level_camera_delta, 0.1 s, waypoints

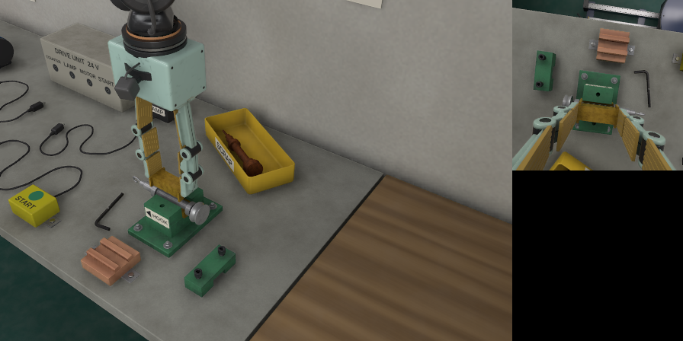R -142 565 700, -1 100 1, -81 -1 58, 69. Camera 1482, 1 62 78, 100 -1 0

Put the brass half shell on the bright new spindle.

R502507498499500499494
